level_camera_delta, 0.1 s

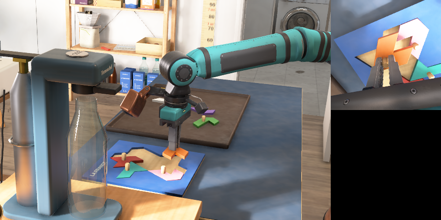R 48 560 1291, 0 100 1, -42 1 -91, 12. Camera 633, 1 33 94, 100 -4 0

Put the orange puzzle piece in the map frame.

R497509490499494500488
